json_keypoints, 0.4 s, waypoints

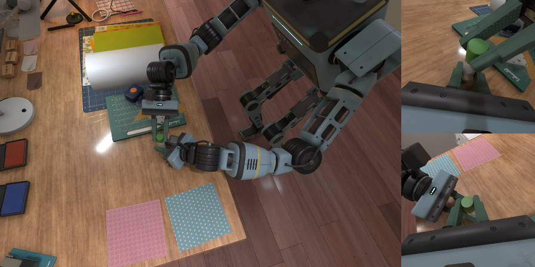R 716 120 86, 38 71 -60, 88 -47 1, 23. L 717 116 27, 46 -73 -50, -85 -53 0, 23. Camera 800 525 797, -25 -44 -86, -89 45 3
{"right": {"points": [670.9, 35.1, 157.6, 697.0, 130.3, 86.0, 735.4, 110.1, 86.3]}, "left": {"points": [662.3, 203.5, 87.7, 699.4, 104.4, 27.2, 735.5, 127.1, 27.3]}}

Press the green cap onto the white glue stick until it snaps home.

{"right": {"points": [668.3, 30.6, 148.1, 699.7, 128.2, 83.0, 732.7, 110.5, 83.2]}, "left": {"points": [663.1, 204.4, 85.6, 702.0, 106.5, 25.1, 734.0, 126.6, 24.9]}}
